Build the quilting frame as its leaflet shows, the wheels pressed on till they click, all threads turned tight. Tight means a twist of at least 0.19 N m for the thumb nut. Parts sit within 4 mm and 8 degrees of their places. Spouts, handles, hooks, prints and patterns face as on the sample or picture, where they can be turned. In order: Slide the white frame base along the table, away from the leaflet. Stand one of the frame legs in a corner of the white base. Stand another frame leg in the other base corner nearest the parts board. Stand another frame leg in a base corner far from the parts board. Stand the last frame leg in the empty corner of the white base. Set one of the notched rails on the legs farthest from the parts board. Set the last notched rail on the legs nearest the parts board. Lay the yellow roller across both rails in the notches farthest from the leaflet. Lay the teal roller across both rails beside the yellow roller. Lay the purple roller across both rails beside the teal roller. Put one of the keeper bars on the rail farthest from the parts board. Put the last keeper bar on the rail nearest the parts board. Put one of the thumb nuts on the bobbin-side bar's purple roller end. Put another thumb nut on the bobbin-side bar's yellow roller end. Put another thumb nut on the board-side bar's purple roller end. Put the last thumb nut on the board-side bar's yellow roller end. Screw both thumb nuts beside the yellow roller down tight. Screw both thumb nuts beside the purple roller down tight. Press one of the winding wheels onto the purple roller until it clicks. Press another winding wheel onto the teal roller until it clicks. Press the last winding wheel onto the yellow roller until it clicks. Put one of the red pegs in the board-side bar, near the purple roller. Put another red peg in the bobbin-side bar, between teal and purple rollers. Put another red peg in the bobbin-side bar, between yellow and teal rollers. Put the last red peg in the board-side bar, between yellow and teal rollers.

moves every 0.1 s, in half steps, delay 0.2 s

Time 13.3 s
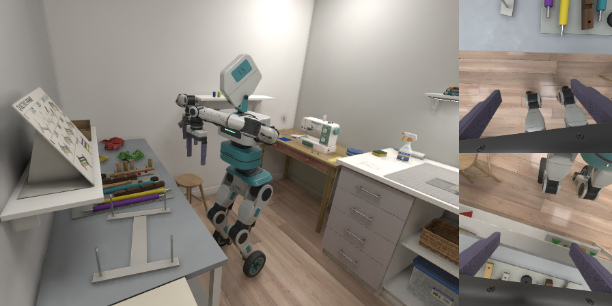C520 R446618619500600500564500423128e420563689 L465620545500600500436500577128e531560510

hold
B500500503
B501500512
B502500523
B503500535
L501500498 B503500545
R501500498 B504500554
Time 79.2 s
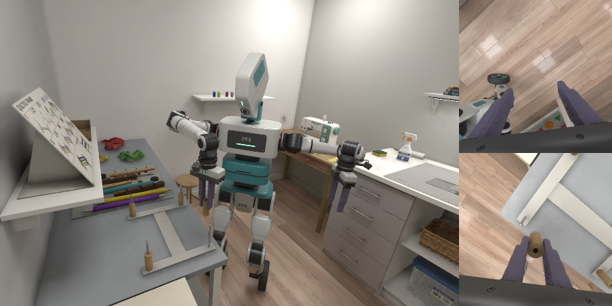C520 R489629450500600500414500551025e448560513 L630633474500600500500500400081e671591531

R511504481
R522506464
R524506461
R521506466
R511510481
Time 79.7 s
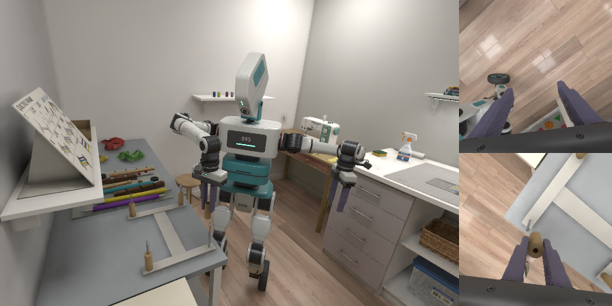C520 R492630445500600501414500551025e453562510 L630633474500600500500500400081e671591532

R504514493
R498514499
R500512500
R500508500
hold
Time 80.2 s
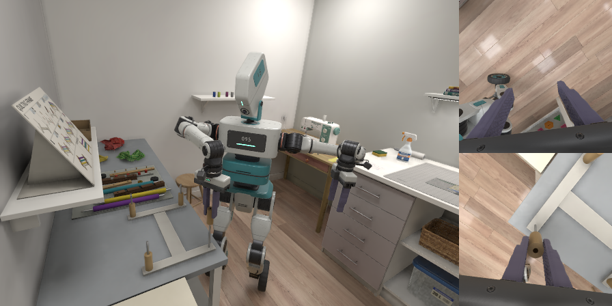C520 R494633441500600500414500551025e458565508 L630633474500600500500500400081e671591532

hold
hold
R502506501
R501512503
R499516502
R500516500
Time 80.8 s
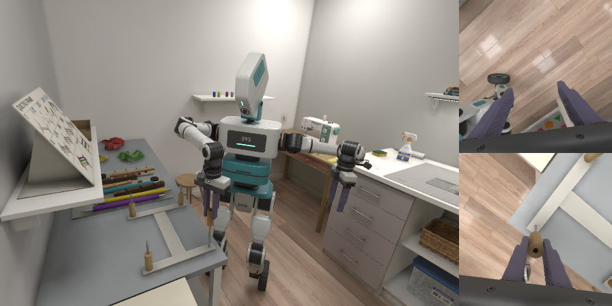C520 R494635442500600500414500551025e458565507 L630633474500600500500500400081e671591532

hold
hold
hold
R500510500495500497500
R499510502493500493500
R498508499505500496500
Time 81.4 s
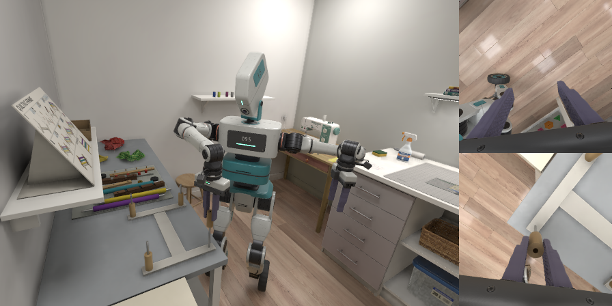C520 R494636442500600500414500551025e457566507 L630633474500600500500500400081e671591532

R501498496515500503500
R503500499507500512500
R505500503493498514500
R501498503492500504500
R497498501498500492500
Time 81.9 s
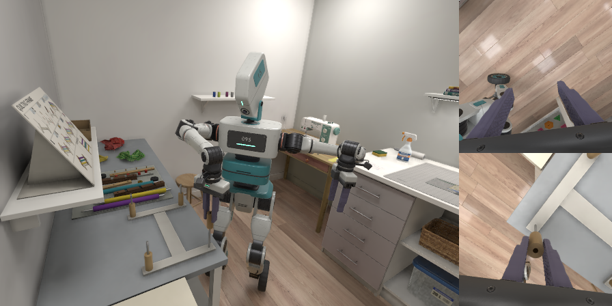C520 R494637441499600503414498551025e460567506 L630634474500600500500500400081e671591532

hold
hold
hold
R500518500
R500538500
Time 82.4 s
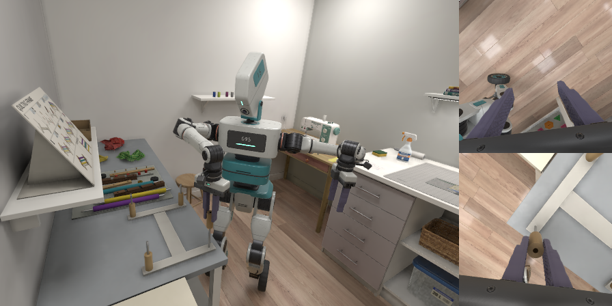C520 R494637442500600499414500551025e457566507 L630633474500600500500500400081e671591531

R500556500
R500562500
R503566499
R503562499
R500552500
